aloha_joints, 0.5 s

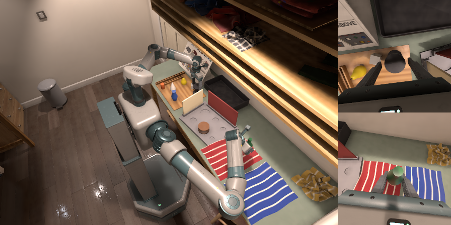R joints 66 79 -66 136 58 -75 60, 539 -400 172, 55 -1 -83, -2 -100 0, 47. L joints 93 49 -103 97 90 -79 47, 624 318 87, 0 0 -100, -2 -100 0, 96. Torso joints 648. Base. Camera -90 -838 1318, 23 62 -75, 88 -46 -11
[1.624, 0.857, -1.800, 1.701, 1.579, -1.375, 0.820, 0.75, 1.152, 1.384, -1.154, 2.369, 1.020, -1.310, 1.043, 0.37, 0.648, 0.000, 0.000, 0.000]

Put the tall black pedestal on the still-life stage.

[1.625, 0.855, -1.819, 1.703, 1.575, -1.353, 0.823, 0.75, 1.151, 1.384, -1.154, 2.369, 1.018, -1.309, 1.044, 0.32, 0.649, 0.000, 0.000, 0.000]
